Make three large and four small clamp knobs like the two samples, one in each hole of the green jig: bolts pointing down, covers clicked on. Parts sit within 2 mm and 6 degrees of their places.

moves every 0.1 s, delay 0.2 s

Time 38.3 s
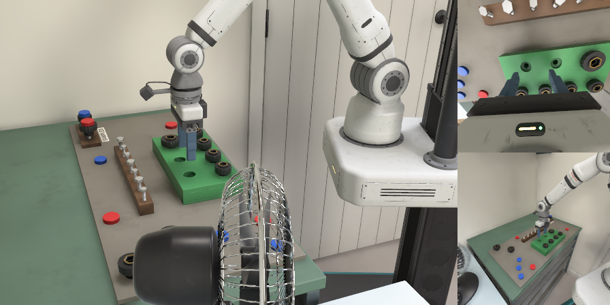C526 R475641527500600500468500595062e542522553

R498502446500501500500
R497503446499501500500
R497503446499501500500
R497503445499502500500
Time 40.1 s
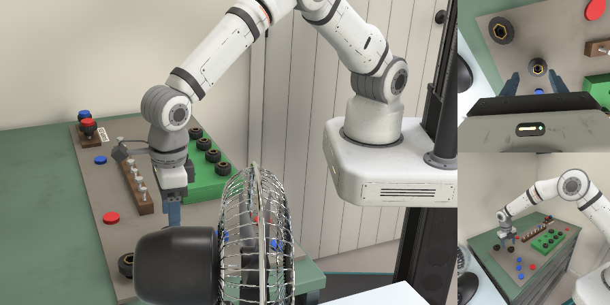C526 R471647467500600500473500596062e533543519

R499502504
R499503502
hold
hold
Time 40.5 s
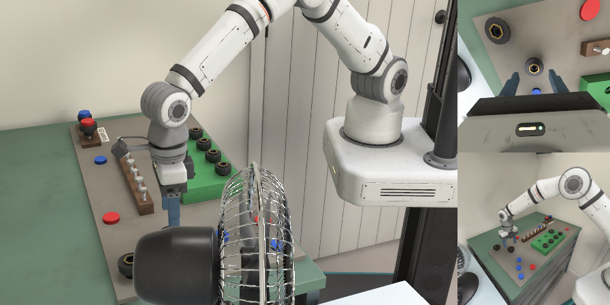C526 R470646470500600500473500596062e533542521

hold
hold
R500507500
R500515499
R500521499
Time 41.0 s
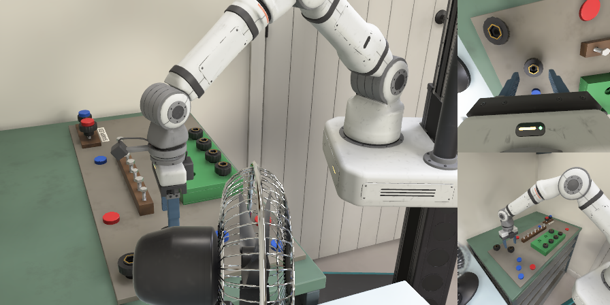C526 R470647470500600500473500596062e533542521

R500522500
R500519500
R500513500500500500475
R500506500
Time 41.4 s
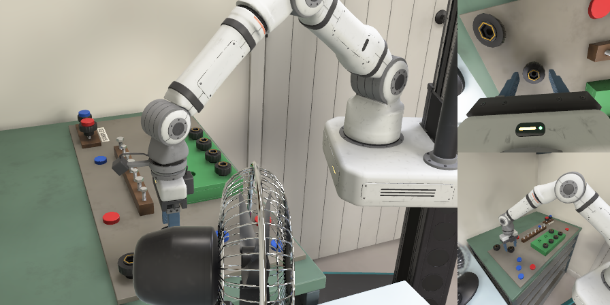C526 R470655470500600500473500596062e531546519

R500502500
hold
hold
hold
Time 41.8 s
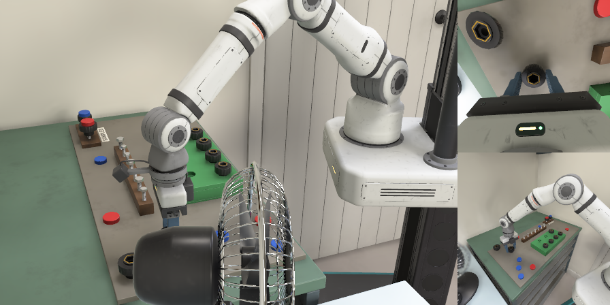C526 R470658470500600500473500596050e530547518

hold
R500493500
R500486502
R500480511
R500479522
R499480537500499500500
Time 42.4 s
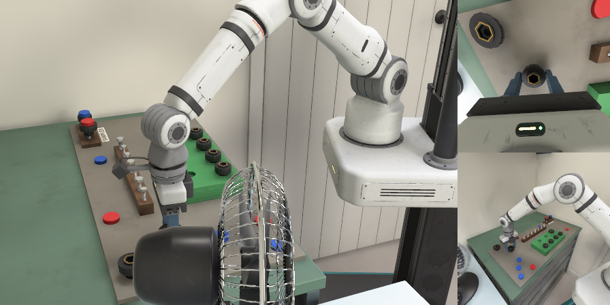C526 R470655470500600500473500596049e531546519

R500483548500498500500
R499487555500498500500
R499490556501498500500
R499493556501498500500
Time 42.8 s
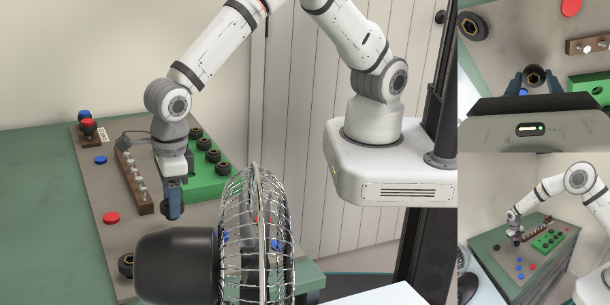C526 R470647483500600500471500596049e534537528

R499494557501498500500
R499496557500498500500
R499497557500497500500
R499499556
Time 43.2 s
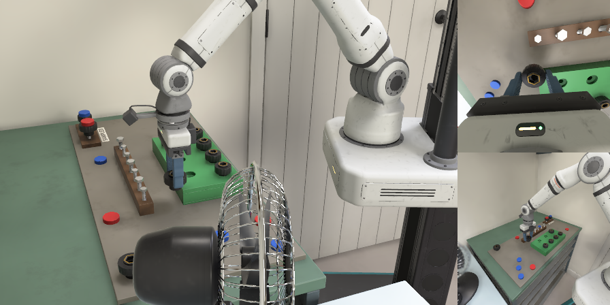C526 R470644507500600500469500595049e536529541

R499500555501498500500
R499502548
R499503540501499500500
R499505528
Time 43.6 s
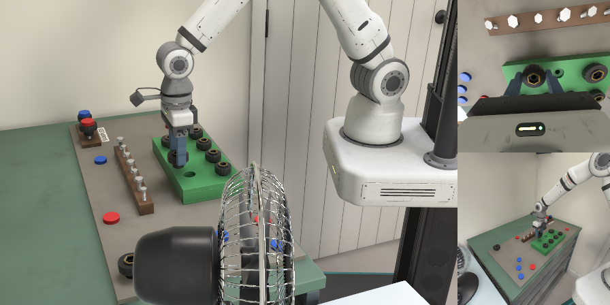C526 R470644527500600499466501594049e537525552

R499506518
R500504508
hold
hold
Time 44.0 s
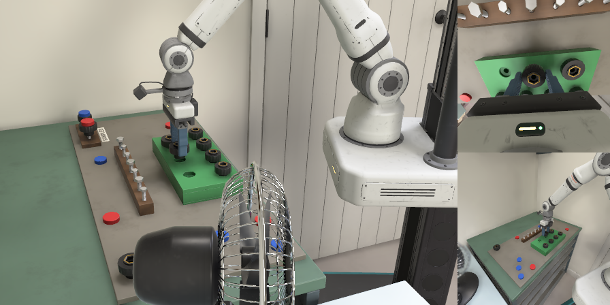C526 R469646543500600500465500594049e536524557

hold
hold
R500502500500499500500
R499504501
R499506501
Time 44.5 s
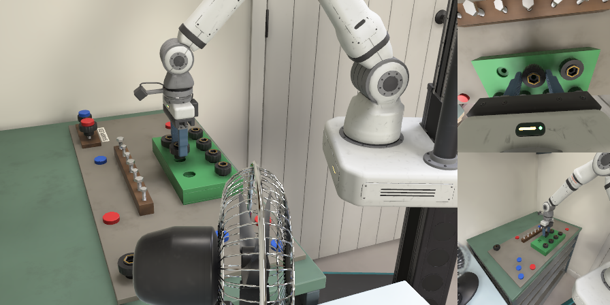C526 R470646543500600500465500594049e536524558

R500506501
R501506500
R500506500
R500505500
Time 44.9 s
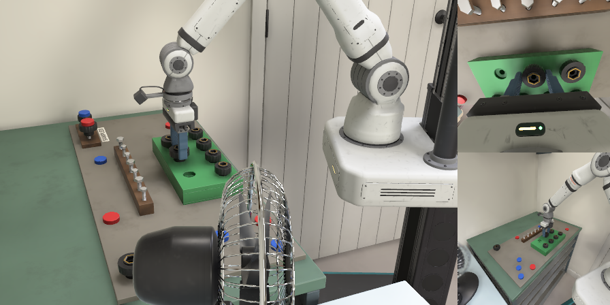C526 R469649544500600500464500593049e535525557

R500503500
hold
hold
R500501500500500500510
R500501500500500500509
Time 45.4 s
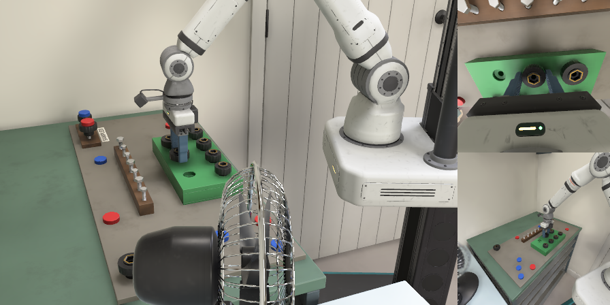C526 R469650544500600500464500593049e534526557

hold
hold
hold
hold
hold
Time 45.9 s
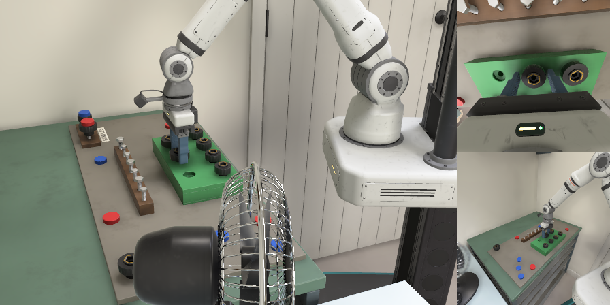C526 R469651544500600500464500593058e534526557

hold
R501490500
R500480498500500500504
R498476486
R496480472
R494486457
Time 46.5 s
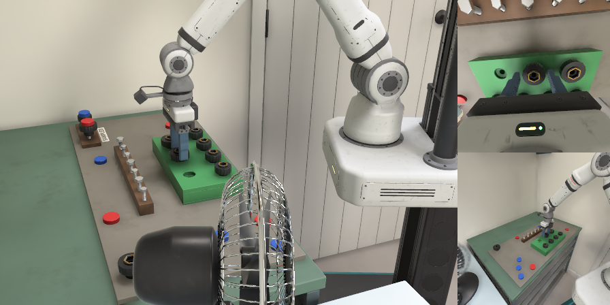C526 R469647543500600500464500593058e536525558

R493491449
R492495445500501500500
R492498444
R492499444
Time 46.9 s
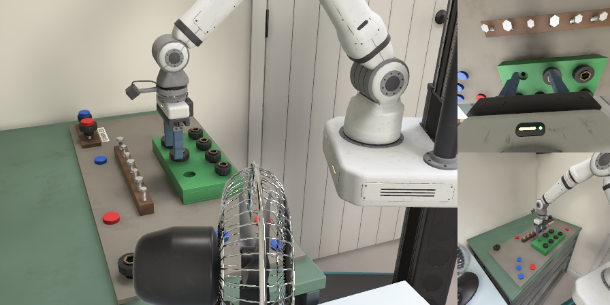C526 R467640528500600500464500593062e537525551

R492500444499500500500
R492501445
R493502445499501500500
R493503445
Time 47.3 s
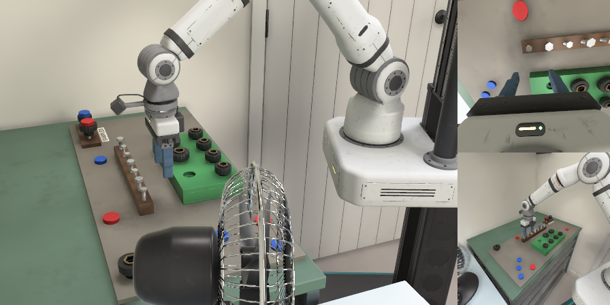C526 R463640505500600501465499594062e533531540

R492503444
R492504445
R492505445
R492506445499501500500
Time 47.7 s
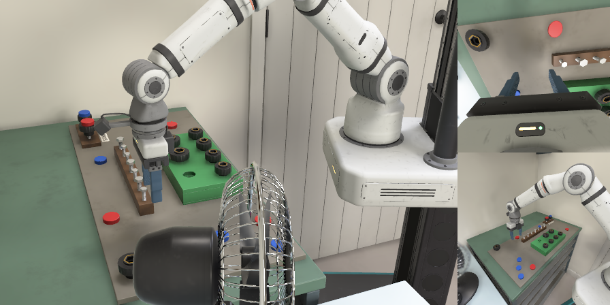C526 R460641482500600500466500594062e529541527

R492507447
R494508454
R495508462
R496507473
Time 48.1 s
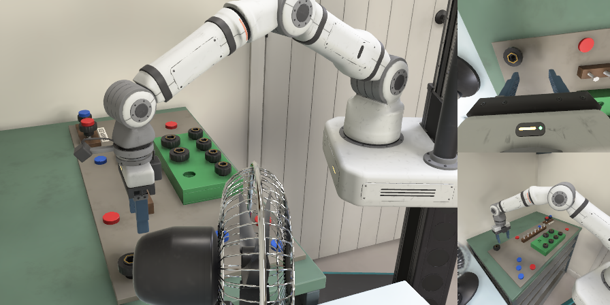C526 R456643459500600500467500594062e525557515

R497507483
R499504492
hold
hold
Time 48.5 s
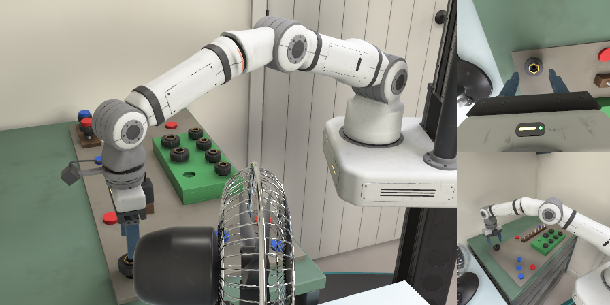C526 R454646447500600500467500594062e523571507

hold
hold
R500507502
R499515504
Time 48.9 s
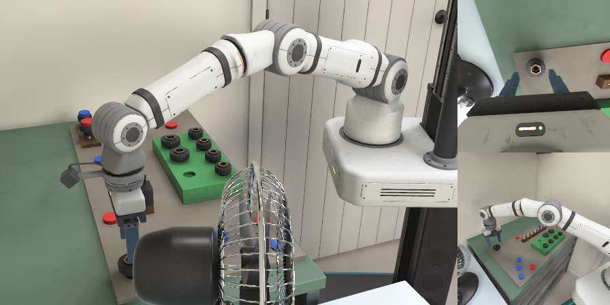C526 R454647446500600500467500594062e523571507

R499522504
R499523501
R500518500
R500512500500500500475
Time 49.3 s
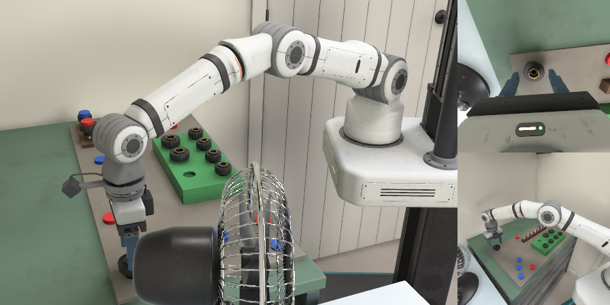C526 R454653447500600500467500594062e522572507

R501506500
R500503500
hold
hold
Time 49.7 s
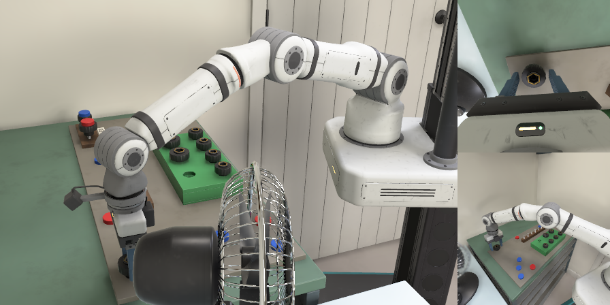C526 R454658447500600500467500594062e521575507

hold
hold
hold
hold
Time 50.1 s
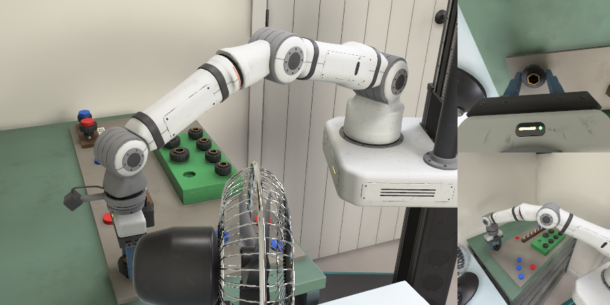C526 R454658447500600500467500594050e521575507

R501493500
R501485502
R503480509
R505479520
R509480534
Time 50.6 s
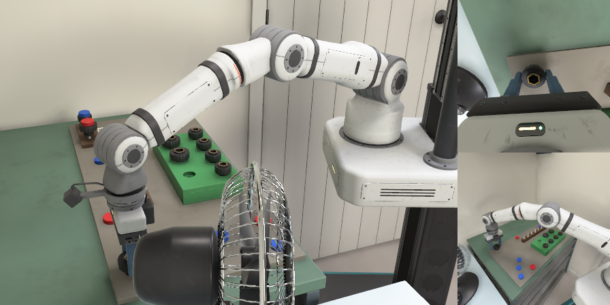C526 R454655447500600500467500594049e522573507

R512483545
R515487550
R514490551501499500500
R515493552
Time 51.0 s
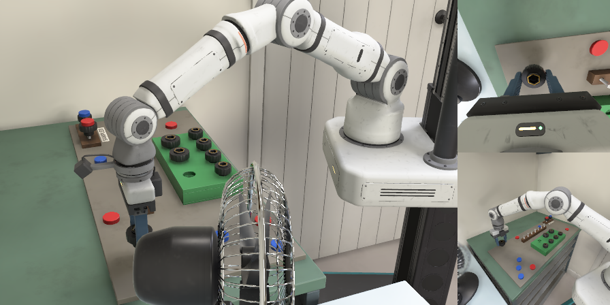C526 R457648460500600499467501594049e525556515

R514494552
R515495552
R514496552
R514497552
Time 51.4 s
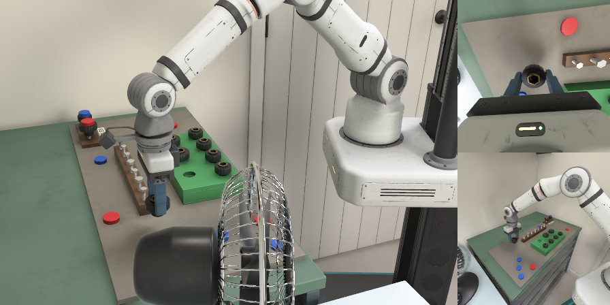C526 R464645481500600500466500594049e531540527

R514498552501499500500
R514499551
R514500549
R512502543
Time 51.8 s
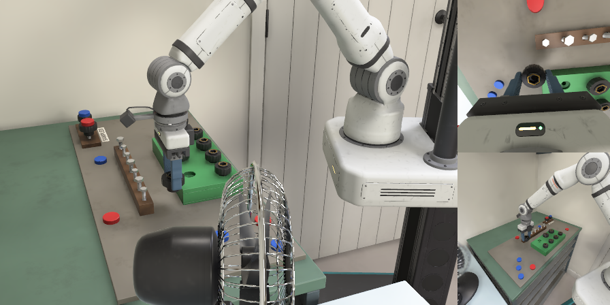C526 R470644503500600500465500594049e536530539

R510503536
R507505525
R505505516
R502503507
